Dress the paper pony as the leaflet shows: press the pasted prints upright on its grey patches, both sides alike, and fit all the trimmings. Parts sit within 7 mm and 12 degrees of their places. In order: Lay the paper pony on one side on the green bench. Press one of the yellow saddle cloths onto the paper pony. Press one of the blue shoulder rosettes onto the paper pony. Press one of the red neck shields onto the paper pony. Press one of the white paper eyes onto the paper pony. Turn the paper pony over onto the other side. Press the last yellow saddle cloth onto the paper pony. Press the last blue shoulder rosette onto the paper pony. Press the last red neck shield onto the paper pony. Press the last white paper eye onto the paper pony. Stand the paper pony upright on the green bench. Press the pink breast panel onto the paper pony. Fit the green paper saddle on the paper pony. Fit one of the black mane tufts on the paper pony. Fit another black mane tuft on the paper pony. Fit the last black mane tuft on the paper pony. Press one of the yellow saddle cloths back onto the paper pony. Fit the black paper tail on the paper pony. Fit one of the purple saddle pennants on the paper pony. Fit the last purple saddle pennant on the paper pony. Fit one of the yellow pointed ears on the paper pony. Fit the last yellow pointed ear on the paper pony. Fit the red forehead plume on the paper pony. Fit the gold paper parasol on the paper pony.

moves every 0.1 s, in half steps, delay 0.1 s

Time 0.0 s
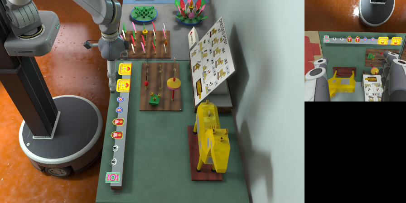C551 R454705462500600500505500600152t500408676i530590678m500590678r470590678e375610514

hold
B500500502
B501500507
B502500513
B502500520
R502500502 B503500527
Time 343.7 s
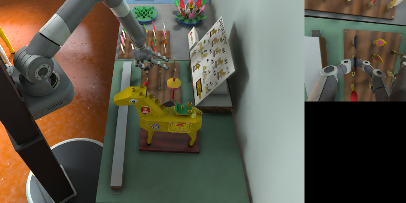C551 R483798563516598510599484497000t500488676i530623658m500509679r470624658e436645520

R507436486498508504500i500492506r500492506
R512430464492520510500t500520490i500492506m500469482r500492506
R518428447489526514500i500492506r500492506
R523430441489530518500i500492505r500492505e506466456
R527434437487532517500i500492505r500492505e510474456
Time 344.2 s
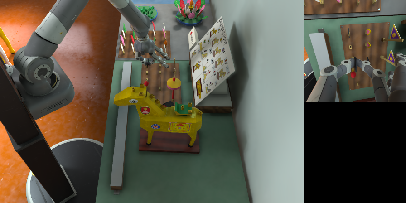C551 R486779554510599503598490482000t500489675i530612667m500508678r470612667e433634513

R529434433487530517500i500492505r500492505e510478462
R529436431489530520500i500492505r500492505e510482466
R531436427489532520500i500492504r500492504e511488468
R532440423487532519500
R534440423487530519500i500496502
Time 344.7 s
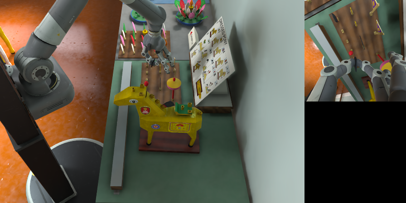C551 R493762535493599493589503455000t500489675i530599674m500508678r470599674e435627502

R534442421487530519500i500496502r500496501
R534446419489530520500
R534450415487530519500
R532450413487530519500
R530452411487530519500
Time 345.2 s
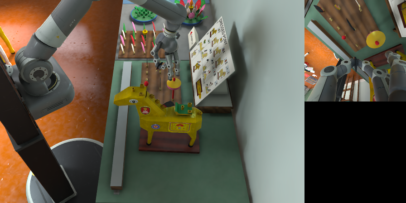C551 R502746513473596487571510431000t500489675i530595676m500508678r470594676e440628495

R528456409485530519500
R526460407485530517500
R524462407485530517500
R520466405485530517500
R518470403483530517500
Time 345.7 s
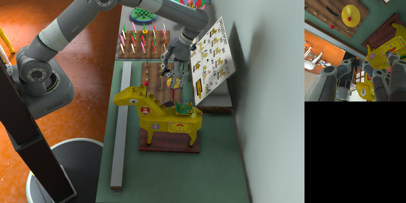C551 R508734488455588486547510412000t500489675i530595677m500508678r470594676e449633487

R516472403483530517500
R512474402481528517500
R508478402481528517500
R504482402481528515500
R500486408481526515500
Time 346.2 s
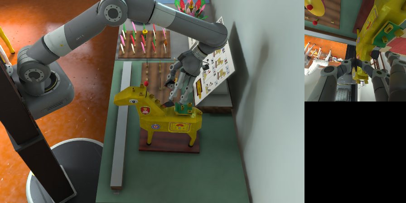C551 R512726462439578487520500402000t500489675i530594677m500508678r470594676e458643477

R498490420481522513500
R493498442486516509500
R481510467492508506500
R481512485496504504500
R490506496
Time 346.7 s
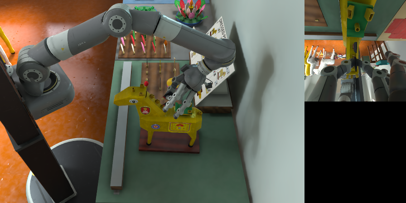C551 R509726446431572489505489401000t500489675i530594677m500508678r470594676e463649470

hold
hold
hold
R498500502
R498502502502500500500
R494506502
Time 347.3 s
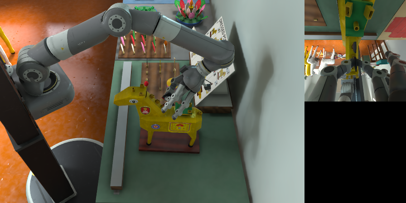C551 R508726446431571489504488401000t500489675i530594677m500508678r470594676e463649470

R488510501
R486510503
R486510501
R486512501
R488510501
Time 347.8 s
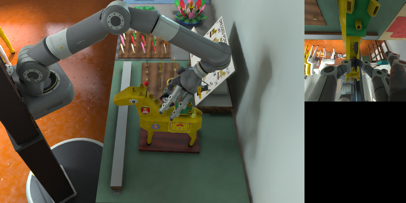C551 R506728447431571489504489401000t500489675i530594677m500508678r470594676e462647471

R492506500
hold
hold
Rt500510496m500484493
Rt500501500m500499500
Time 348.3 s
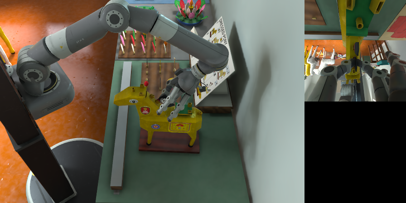C551 R504730447431571489504489401000t500489675i530594677m500508678r470594676e461646472

Rt500498500m500501500
Rt500497500m500502500
Rt500496499m500503499
Rt500492500i500509496m500508500r500509496
Rt500488500i500517491m500511500r500519490
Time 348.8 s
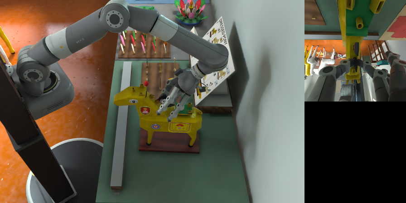C551 R504730447431571489504489401003t500485675i530595676m500512678r470594676e461646472

Rt500491500i500523486r500518490
Rt500495500i500519487m500505500r500516489
Rr500513491
R512490501i500507494r500510493
R530472499i500504496r500506495
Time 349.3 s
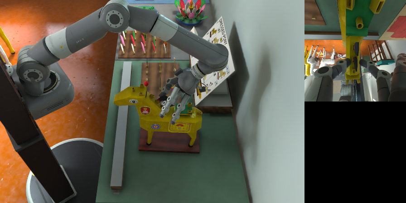C551 R504730447431571489504489401023t500476676i530621661m500522678r470621660e461646472

R535468516502496496500i500503497
R524478547505486488500i500503497r500502498
R506488580507476484500i500503497
R493498600507472480500i500505496e454438552
R487508608507472478500m500496499
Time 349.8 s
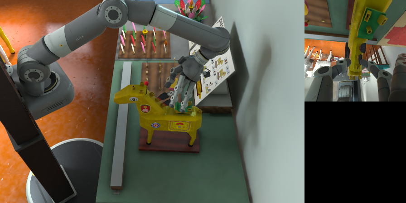C551 R510724458439578484516492402026t500476676i530621660m500525679r470624657e459644476

R483516611511470478500
R479522615513470479500i500501499m500496500
R481516611513472479500m500497500
R483518607513474479500m500497500
R485522605513474479500m500499500
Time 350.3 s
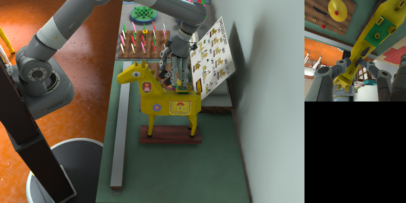C551 R506728488461589478542495409022t500476676i530625657m500522678r470625657e445629489

R483526605513472481500m500501500
R481530603515472483500
R481536601515472483500
R482542597515474485500
R482546595515474485500
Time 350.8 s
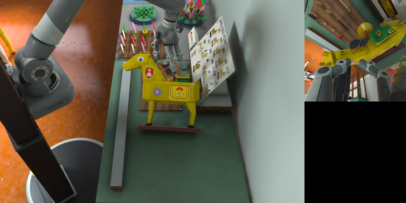C551 R502737517482597482564497423023t500476676i530625657m500522678r470625657e434623497

R480552593515472485500
R478556587515470487500
R478562585515470489500
R478566583515470489500
R476570579513468489500
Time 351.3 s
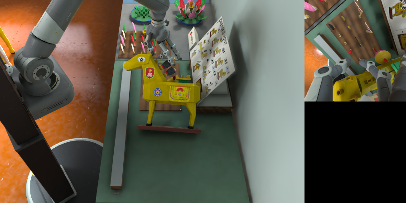C551 R496753542497600492582498443023t500476676i530625657m500522678r470625657e431625504

R474572577511468486500
R475574573511468486500
R473576571511466488500
R475578569509464488500
R473582567509464488500e508546536
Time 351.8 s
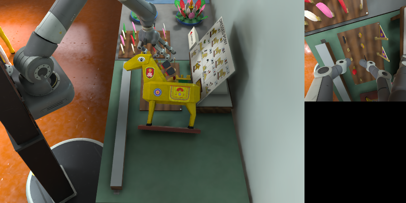C551 R489773563508600502595493471023t500476676i530625657m500522678r470625657e431633513

R473582563507466488500e508550536
R478580551507472488500
R486578535504480492500
R493568518502488496500
R500554506
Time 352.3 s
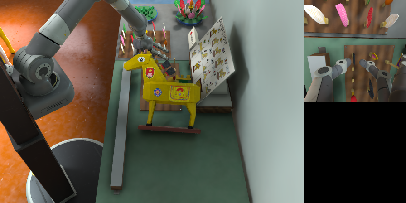C551 R483794577515598509599485496023t500476676i530625657m500522678r470625657e433647524

R502534498
hold
hold
hold
hold
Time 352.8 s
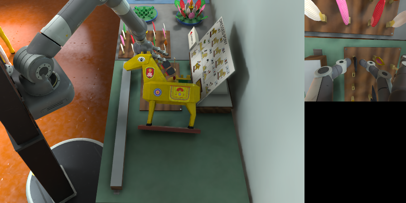C551 R483800578515598510599485497023t500476676i530625657m500522678r470625657e434653526

hold
R502500500
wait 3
Rt500504500m500495500
hold
Rt500504500m500495500
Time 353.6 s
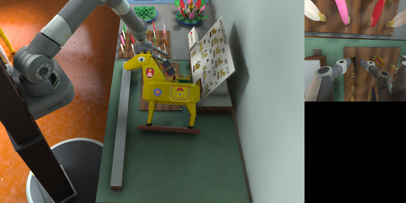C551 R483800578515598510599485496019t500477676i530625657m500520678r470625657e434653526

Rt500504500m500495500
Rt500504500m500495500
Rt500504500m500495500
Rt500504500m500495500
Rt500504500m500495500
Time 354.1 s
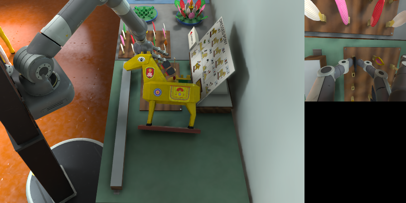C551 R483800578515598510599485496006t500483676i530625657m500513678r470625657e434653526

Rt500504500m500495500
Rt500504500m500496500
R500492498t500502499m500495498
R500480498t500510496i500495504m500483492r500495505
R500462498t500517491i500493506m500473484r500493506
